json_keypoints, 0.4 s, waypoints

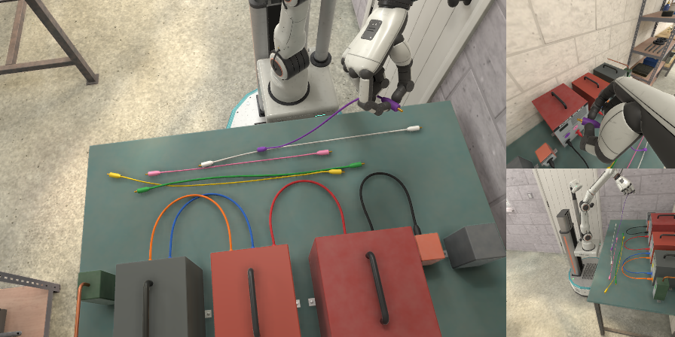R 563 121 1320, 50 29 -82, 44 -90 -6, 1, tips 25 50 155, 27 80 157, 9 64 89, -14 61 79, -31 59 72. Base. Camera 963 -173 2021, -40 -1 -92, 13 99 -7
{"arm": {"points": [503.1, 86.5, 1418.1, 558.2, 130.9, 1320.6, 567.3, 112.0, 1319.5], "thumb": [25.0, 49.6, 154.6], "index": [27.0, 79.9, 157.1], "middle": [9.3, 64.0, 89.1], "ring": [-14.3, 61.2, 79.2], "little": [-31.2, 59.5, 71.8]}, "base": [0.0, 0.0, 0.000]}

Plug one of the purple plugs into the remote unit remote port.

{"arm": {"points": [545.2, 200.7, 1341.2, 597.7, 248.4, 1244.0, 605.8, 230.3, 1241.5], "thumb": [25.8, 62.4, 148.7], "index": [28.7, 67.2, 150.0], "middle": [9.3, 63.4, 89.5], "ring": [-14.5, 61.6, 78.9], "little": [-30.6, 59.4, 71.8]}, "base": [0.2, -0.1, 0.000]}
